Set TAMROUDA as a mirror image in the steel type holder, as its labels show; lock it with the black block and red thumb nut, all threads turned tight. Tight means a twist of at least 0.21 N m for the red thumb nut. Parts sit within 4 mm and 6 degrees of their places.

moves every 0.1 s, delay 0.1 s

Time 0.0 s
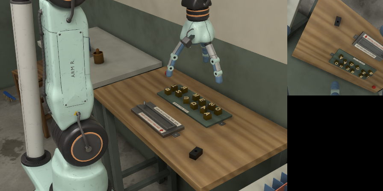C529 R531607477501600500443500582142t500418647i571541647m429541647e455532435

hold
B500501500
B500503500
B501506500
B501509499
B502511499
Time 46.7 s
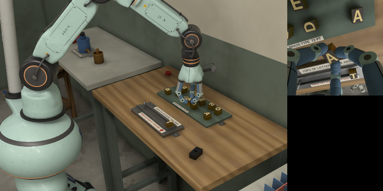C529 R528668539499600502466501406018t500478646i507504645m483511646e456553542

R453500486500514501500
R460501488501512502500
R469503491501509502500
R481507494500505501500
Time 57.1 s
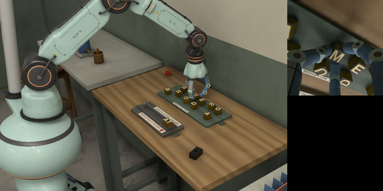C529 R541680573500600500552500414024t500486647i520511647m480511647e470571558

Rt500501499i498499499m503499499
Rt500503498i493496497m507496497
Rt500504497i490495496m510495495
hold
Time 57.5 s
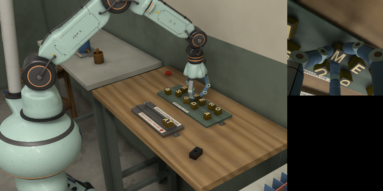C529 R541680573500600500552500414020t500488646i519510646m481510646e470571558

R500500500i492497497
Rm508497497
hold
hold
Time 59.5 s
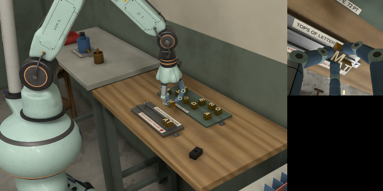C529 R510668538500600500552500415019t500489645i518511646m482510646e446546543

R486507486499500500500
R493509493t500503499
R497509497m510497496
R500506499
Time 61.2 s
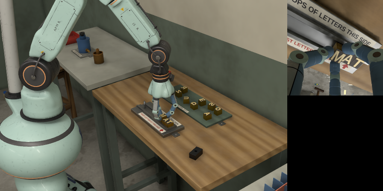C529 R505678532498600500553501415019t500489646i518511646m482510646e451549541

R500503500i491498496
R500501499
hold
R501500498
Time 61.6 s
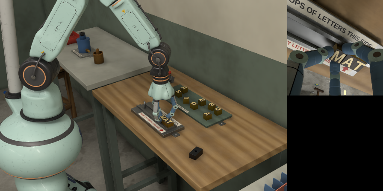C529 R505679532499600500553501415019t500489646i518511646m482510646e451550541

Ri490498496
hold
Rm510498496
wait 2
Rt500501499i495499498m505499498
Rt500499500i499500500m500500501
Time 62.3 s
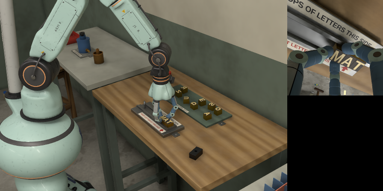C529 R505679532499600500553501415020t500488646i519510646m482510646e451550541

Rt500498500i502501500m498501500
Rt500496500i504503500m497502500
Rt500487500i507505500m494505499
R500501500m494505500
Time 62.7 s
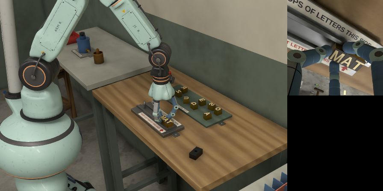C529 R505679532499600500553501415029t500483646i522512646m478511646e451550541

Ri502501500m498502500
R500500500i498499500m502500500
R500497500
R500492500m502499500
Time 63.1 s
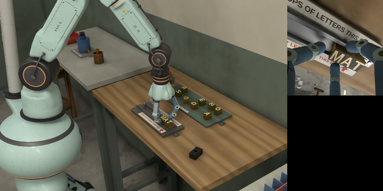C529 R505679532499600500553501415037t500474646i524513646m477513646e451550541

R500485500
R501478501
R503478506500503501500
R506485513500507501500
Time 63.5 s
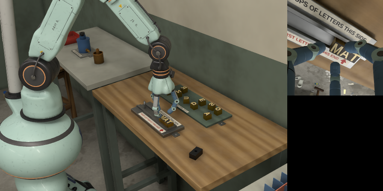C529 R505672532499600500552501415036t500474646i523513646m478513646e448547541

R512494523500512500500
R518499534500517500500
R521500542500521500500
R523500547500524499500
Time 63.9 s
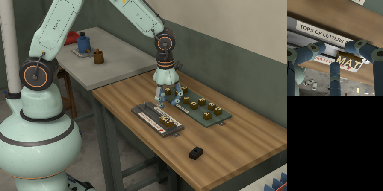C529 R512669546498600500529501404036t500474646i523513646m478513646e449548546

R524500548500525499500
R524500549500525500500
R524500549500525500500
R524501548500524499500
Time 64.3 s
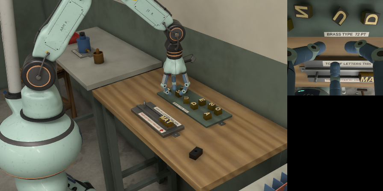C529 R522669568498600500493500400036t500474646i523513646m478513646e455554555

R523501546500524499500
R521502541500521499500
R516506532500517499500
R511510523500512499500
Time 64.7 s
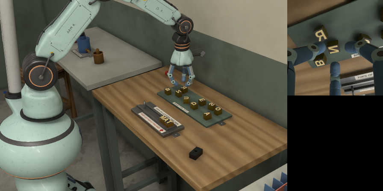C529 R530670585499600500465500407036t500474646i523513646m478513646e460560561

R506510512500506499500
R503508505501503499500
R501505501
R500502499500500500500
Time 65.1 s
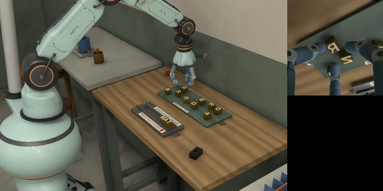C529 R532674589500600500456500410036t500474646i523513646m478513646e463565565

hold
hold
R500502501
R499504501
R499507501
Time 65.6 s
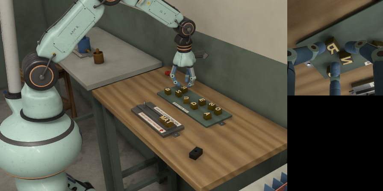C529 R532675589500600500456500410036t500474646i523513646m478513646e463565565

R500509501500499500500
R500511500
R500510500
R500508500
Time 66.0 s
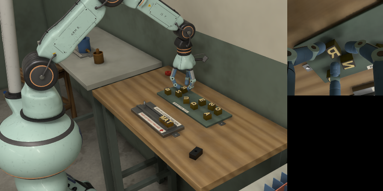C529 R532679590500600500457500410036t500474646i523513646m478513646e465567566

R500505500
R500502500
hold
Rt500504500i496498500m504498500
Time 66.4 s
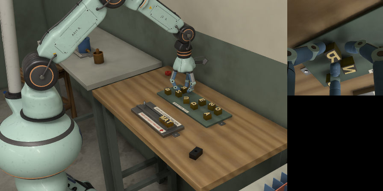C529 R532680590500600500457500410036t500474646i523513646m478513646e465568566

hold
Rt500504500m504498500
Rt500504500i496498500m504498500
Rt500499500m499500500
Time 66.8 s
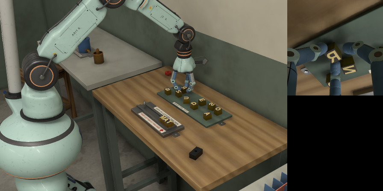C529 R532680590500600500457500410028t500478647i519511646m481512647e465568566

Ri496498500m499500500
Ri496498501
Ri496498500
Ri496498500
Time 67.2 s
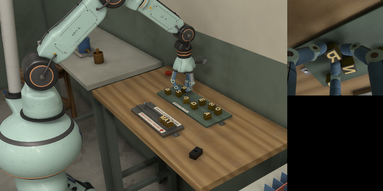C529 R532680590500600500457500410027t500476646i515509647m480512647e465568566

Ri495497500
hold
Ri495497500
Ri499499499m501499499
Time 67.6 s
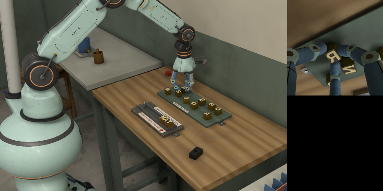C529 R532680590500600500457500410023t500476646i510506647m480512647e465568566

Rt500503499i495497497m505497498
hold
Rt500503499i497498498
Rt500503499
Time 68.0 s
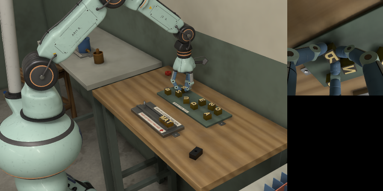C529 R532680590500600500457500410020t500477646i508505646m482511646e465568566

Rt500504499i497498498m504497498
Ri496498498m505497498
R500499500m505496498
R500494500t500504498
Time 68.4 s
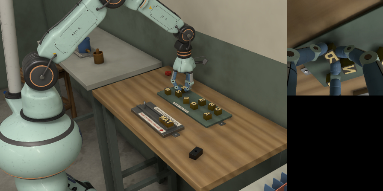C529 R532680590500600500457500410019t500477646i508505646m482511646e465568566

R500488500
R500479499i496498498
R498473497
R494476491t500505498i495497497m506495497
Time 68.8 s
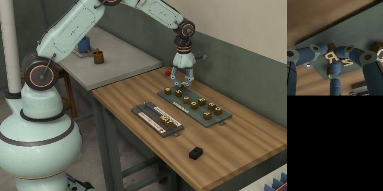C529 R532672589500600500457500410019t500477646i508504645m482511646e462564564

R489485484500501501500t500506498i494497497m507495497
R482493474
R476497465500502501500
R472499459500502501500
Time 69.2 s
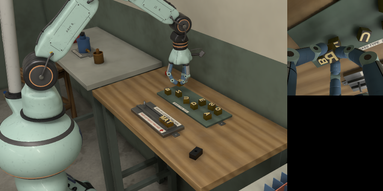C529 R525668578499600500455500411018t500478646i508504645m482511646e456556559

R470500456500502501500
R470500456500502502500
R469499456
R470499457500501502500
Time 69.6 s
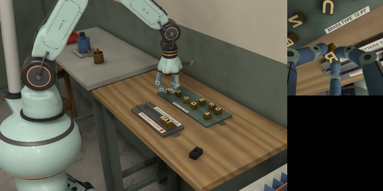C529 R512668559498600501453500412018t500478646i508504645m482511646e448548551

R472500459500502501500
R476501465499502501500
R481503472
R487507481
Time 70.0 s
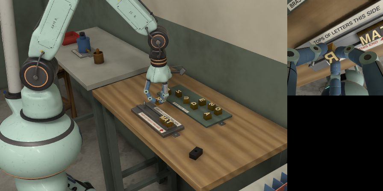C529 R501669543497600501451499413018t500478646i508504645m482511646e443544545

R494510490500500501500
R497509496
R500506499
R500503500i496497497m507494496
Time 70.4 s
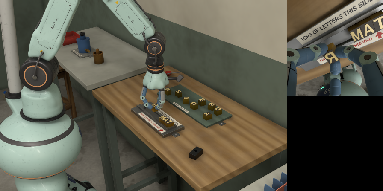C529 R500673540496600501451499413018t500478646i508504645m482511646e444545544

hold
hold
R500501500
R500502500500501500500
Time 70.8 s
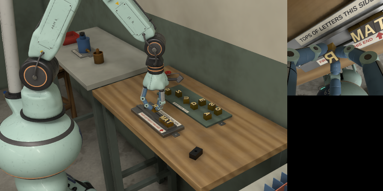C529 R500673540496600501451499413018t500478646i508504645m483510646e445546544

R501504499501501500500
R501507499
R500509500i495498498m506494497
R500510500
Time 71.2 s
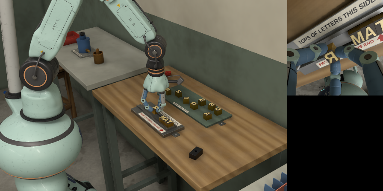C529 R500676540496600502450499413018t500478646i508504645m483510646e447547544

R500509500501500500500
R500507500
R500505500
R500503500
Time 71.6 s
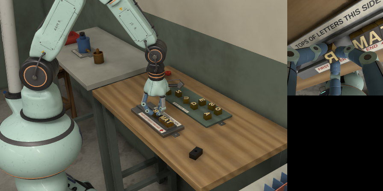C529 R500679540496600503450500413018t500478646i508504645m483510646e449548544

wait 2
R500500500
hold
Rt500504499i497499499m505495498
Rt500501499i499500499m502498499
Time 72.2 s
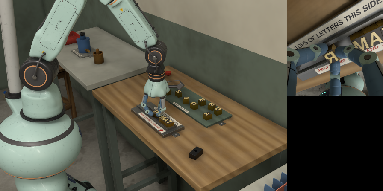C529 R500680540496600503450500413018t500478646i508504645m482510646e450549544

Rt500499500i501500500m499500500
Rt500497500i503502500m497502500
Rt500495500i505503500m496502500
Rt500493500i514508501m494503500
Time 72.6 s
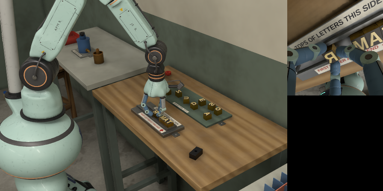C529 R500680540496600503450500413024t500474646i510506645m480512646e450549544

Rt500497500i513508501m496502500
Rt500501500i511507501m498501500
R500501500i511507502
R499501500i512507502
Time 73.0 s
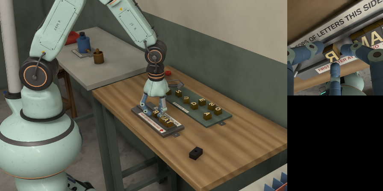C529 R500679540496600502450500413034t500472646i517510644m476514646e449548544

R499501501i513507503
R498501503i513507503
R498501503500499501500i512507503
R499501502500495501500i511506503
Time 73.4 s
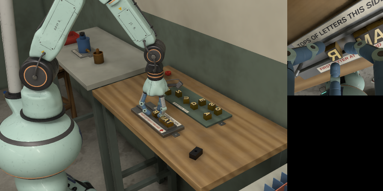C529 R499679542496600502451500413038t500473646i523513645m476514646e449548545

R500501500501489500500
R501501499501479499500i509504503
R501501499501469498500
R502501499501461498500
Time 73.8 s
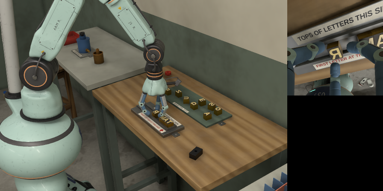C529 R499679542497600501478501402040t500473646i525516647m476514646e448548545

R502502497500455498500i507502502
R502501497500457498500
R501501498500465499500i500498500
R501501498500474499500i497497499
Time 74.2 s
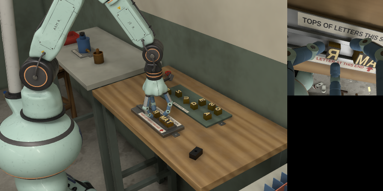C529 R499679541499600500537500407044t500473646i531517649m476514646e448547545

R501500498500484499500i494497498
R502500496500493500500i494498498
R503500494500498500500
R505500493i498499500
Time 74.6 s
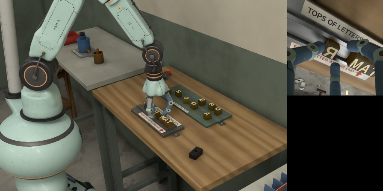C529 R500679539500600499551500414040t500473646i525514646m476514646e448548544

R505500492
R505500491500500500500t500499500
R504500492
R504501493t500500501
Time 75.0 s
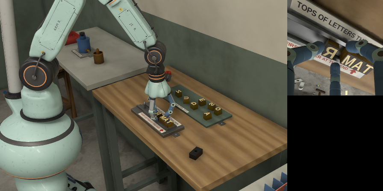C529 R502679536500600500551500414040t500472646i524514647m476514646e449548543

R503501494
R503500495
R502499496t500501500
R502500497
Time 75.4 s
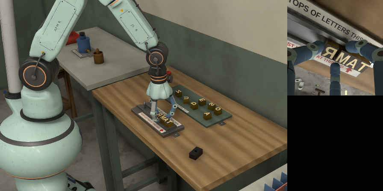C529 R504679534500600500551500414040t500472647i524514647m476514646e450549542

hold
hold
R500500500
hold
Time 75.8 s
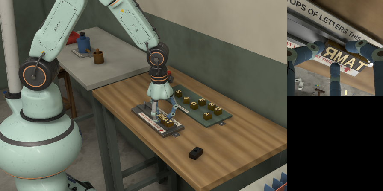C529 R504679533500600500551500414039t500472647i524514647m476514646e450549542

hold
R499499501
R498498503
R499494503
R500488501
R501480500
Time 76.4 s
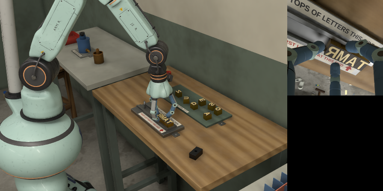C529 R504677534500600499551500414039t500473647i524514647m476514646e449548542

R504477500500502500500t500502499i499499499
R514482501500507500500i498499500m501499501
R525491502500513500500t500501500m501499500
R538498504500521500500
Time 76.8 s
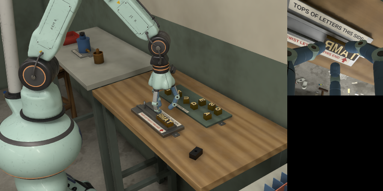C529 R508669534500600499545499410037t500474646i523513646m476514647e445546542

R548500505500526500500
R554501505500529500500
R555501504500530500500
R555501504500531499500
